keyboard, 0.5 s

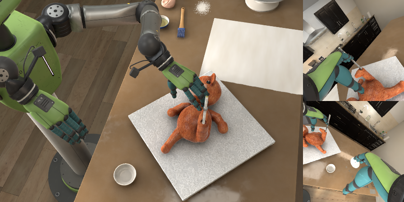R -294 761 416, 0 100 0, 88 0 -48, 96, tips 15 -12 123, 21 106 124, 4 106 125, -13 107 122, -28 104 102. L 47 905 564, 26 94 -23, -70 34 63, 96, tips 15 12 123, 20 -103 125, 1 -103 126, -13 -107 121, -28 -104 102. Camera 1183, -7 84 53, 100 8 0

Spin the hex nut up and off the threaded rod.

R> s1 L> d16 r1 w26
